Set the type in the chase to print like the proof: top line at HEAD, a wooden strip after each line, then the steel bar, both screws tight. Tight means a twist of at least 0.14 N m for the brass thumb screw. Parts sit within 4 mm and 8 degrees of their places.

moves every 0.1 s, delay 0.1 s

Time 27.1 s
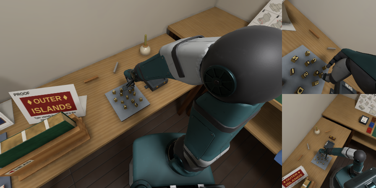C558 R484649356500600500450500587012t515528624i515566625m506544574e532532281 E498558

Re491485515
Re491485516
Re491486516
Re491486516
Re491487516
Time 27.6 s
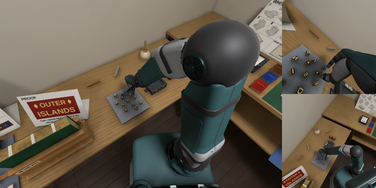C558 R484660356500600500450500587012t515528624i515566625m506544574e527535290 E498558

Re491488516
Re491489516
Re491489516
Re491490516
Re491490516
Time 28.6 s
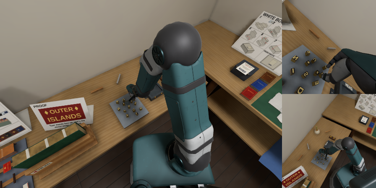C558 R485680356500600500450500587012t515528624i515566625m506544574e518545306 E498558

R500499500e491494515
Re491494515
Re491495515
Re492496515
Re492496514
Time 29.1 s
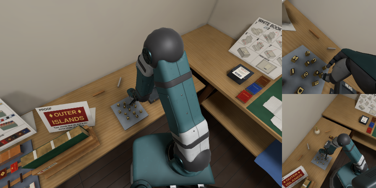C558 R484692356500600500450500587012t515528624i515566625m506544574e513553314 E498558

Re493497512
Re495498509
Re496498508
Re496498507
Re496498507
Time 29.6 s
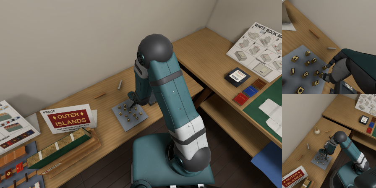C558 R485701356500600500450500587012t515528624i515566625m506544574e510561321 E498558

Re497498506
Re497499505
R500499500e498499504
Re498499504
hold
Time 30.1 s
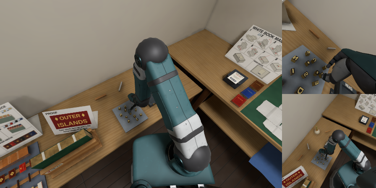C558 R484706356500600500450500587012t515528624i515566625m506544574e507566324 E498558

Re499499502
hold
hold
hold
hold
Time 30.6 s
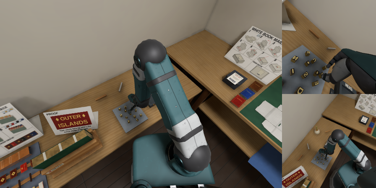C558 R484708356500600500450500587012t515528624i515566625m506544574e507567325 E498558

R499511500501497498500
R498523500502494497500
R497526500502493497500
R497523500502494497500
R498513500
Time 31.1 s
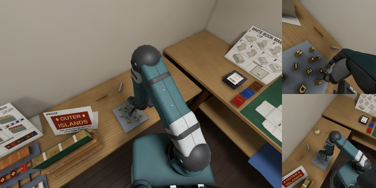C558 R484717356504600502443500582012t515528624i515566625m506544574e504575328 E498558

R499504499
hold
hold
R493498504
R486498507500499501500
R484499507499499501500
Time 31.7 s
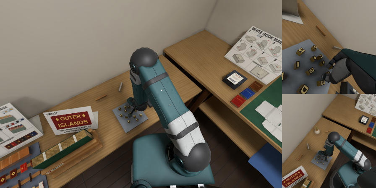C558 R482719357505600503442500581012t515528624i515566625m506544574e502578329 E498558

R486501505
R492501503
R497500501
hold
hold
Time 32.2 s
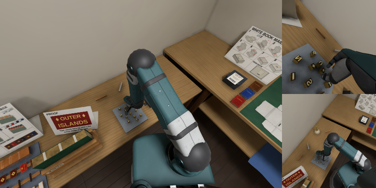C558 R476719359504600502441500581012t515528624i515566625m506544574e500579328 E498558

R498506500502497499500t500505500i500495500
R496511500503494497500
R497509500t500505500i500495500
R499502500501497499500t500504500i500495500
R500500499504492496500t500501500i500498500
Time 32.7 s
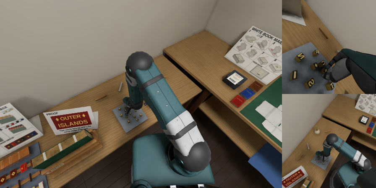C558 R475722359506600505436500577006t515532625i515562626m506544574e499582329 E498558

R500501499508485492500m500500499
R501502498511480490500i500499499m500500498
R501502497513478489500
R501501497515479490500
R502501498514482492500
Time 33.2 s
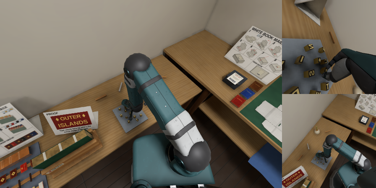C558 R476722359517595528415500552006t515531625i515561625m506544573e497583328 E498558

R501501499509489495500
Rm500500499
R500500500
hold
Rt501503499i501498500
R500496500t501507498i501495499m500500498
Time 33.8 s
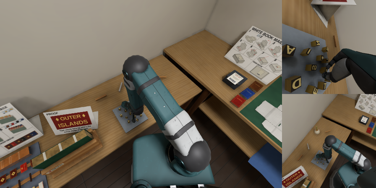C558 R476723359518590540408500540006t515531625i515561625m506544572e496585329 E498558

R501490500i501494498m500500497
R501480500t501507498i501493498m500500497
R504472503499502500500m500500497
R517473514497508501500m500500497
R533480526495515501500m500500497
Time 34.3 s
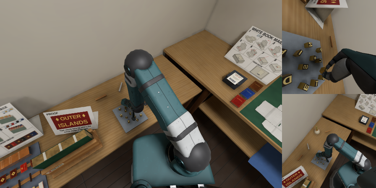C558 R480712362519591538411500545005t515533624i516561625m506544567e501575326 E498558

R544489533493519502500m500500497
R550496534493521502500
R553498532493521502500
R553499528493520502500
R542506520495516502500
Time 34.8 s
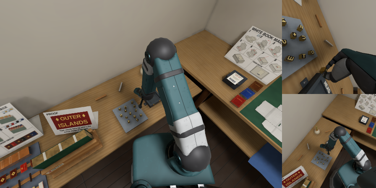C558 R503709376526595518431505572005t515533624i516561625m506544565e516570331 E498558

R527511512498510501500
R514509505
R506503502500501500500
hold
hold
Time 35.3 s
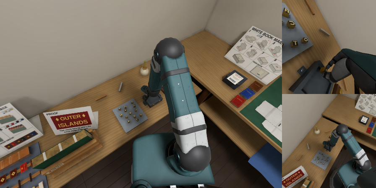C558 R512712381526596512441506580005t515533624i516561625m506544565e524573335 E498558

R500505499503501501500
R500510498505502502500
R501513498
R500513499501501501500
R498509500
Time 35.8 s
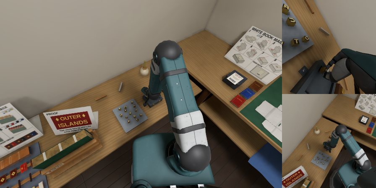C558 R512717380524596515442501582005t515533624i516561625m506544565e523578338 E498558

R497505500
hold
R498500499500500500500
hold
hold
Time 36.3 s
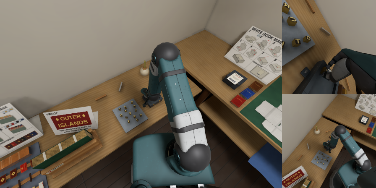C558 R511719380523596515442501581005t515533624i516560625m506544565e522580339 E498558

hold
R500501500t500503499i500497499
Rt500499500i500499500
Rt500498500i500502500
Rt500497500i500505500
Rt500497500
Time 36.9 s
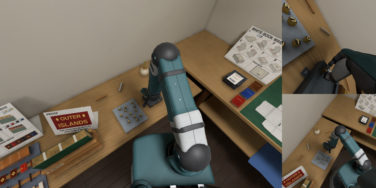C558 R511719380523596515442501581007t515530624i516560625m506544565e522580339 E498558

hold
Ri500504501
hold
R500496500i499504501
R500490500
